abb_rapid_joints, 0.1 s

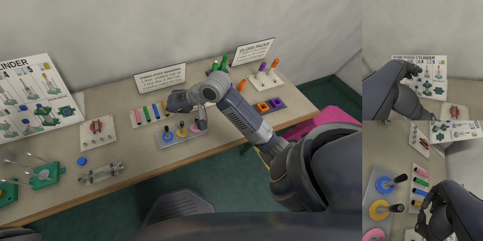R joints 51 36 -73 113 44 -81 -35, 445 -99 114, 27 -14 -95, 36 93 -4, 1, tips 17 35 106, 19 57 107, 6 44 68, -10 41 61, -22 40 55. L joints 91 81 -32 133 80 -99 74, 365 323 407, 45 -25 -86, -76 -61 -22, 96, tips 15 12 123, 21 -106 124, 4 -106 125, -13 -107 122, -28 -104 102. Torso joints 590. Base. Head -14 59. Camera 98 -16 636, 50 -13 -86, -25 -97 0
T_ROB_R: MoveAbsJ [51.0,35.6,-72.7,113.3,43.7,-80.5,-35.0], vmax, fine, tool0;
T_ROB_R: g_MoveTo 0.7;
T_ROB_R: Set_thumb [17.4,34.9,106.0];
T_ROB_R: Set_index [18.7,57.0,107.4];
T_ROB_R: Set_middle [6.3,44.1,67.8];
T_ROB_R: Set_ring [-9.6,41.2,60.5];
T_ROB_R: Set_little [-21.6,40.1,54.9];
T_ROB_L: MoveAbsJ [91.2,80.7,-32.3,133.1,80.1,-99.2,73.7], vmax, fine, tool0;
T_ROB_L: g_MoveTo 96.0;
T_ROB_L: Set_thumb [15.0,12.0,123.1];
T_ROB_L: Set_index [21.1,-105.6,124.2];
T_ROB_L: Set_middle [4.0,-106.2,125.3];
T_ROB_L: Set_ring [-12.6,-106.9,121.5];
T_ROB_L: Set_little [-28.2,-104.4,102.2];
Set_torso [590.5];
Set_base [0.0,0.0,0.0];
Set_head [-14.5,58.8];

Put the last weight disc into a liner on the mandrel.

T_ROB_R: MoveAbsJ [45.5,30.0,-78.3,120.8,24.3,-82.8,-19.5], vmax, fine, tool0;
T_ROB_R: g_MoveTo 0.1;
T_ROB_R: Set_thumb [17.5,37.6,104.7];
T_ROB_R: Set_index [19.5,54.1,106.3];
T_ROB_R: Set_middle [6.3,44.3,67.3];
T_ROB_R: Set_ring [-10.6,41.3,59.8];
T_ROB_R: Set_little [-21.4,41.1,54.2];
Set_base [-0.1,-0.2,0.0];
Set_head [-14.4,58.8];
